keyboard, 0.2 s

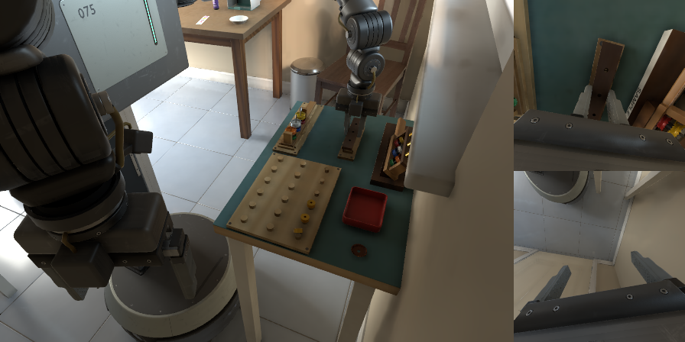R -149 316 178, 0 100 0, 100 0 -1, 110. L 253 555 783, 0 100 0, 91 0 -41, 27. Camera 588, -3 66 75, 100 5 0

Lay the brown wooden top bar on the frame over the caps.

L> a16 r27 w5 x27
